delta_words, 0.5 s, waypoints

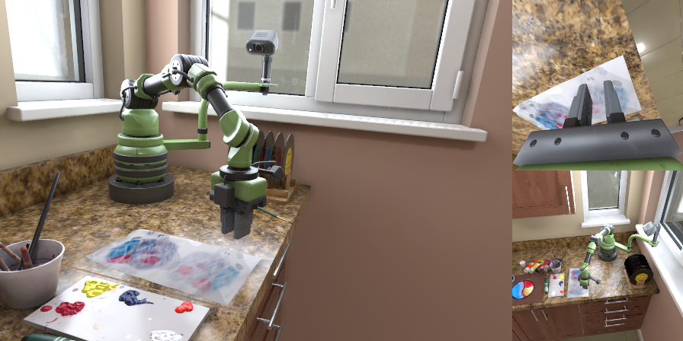R -21 272 579, 0 100 0, 79 0 -61, 21. Camera 332, 2 26 97, 100 -6 0

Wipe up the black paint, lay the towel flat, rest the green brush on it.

R right 24 away 64 cw 29 open 3
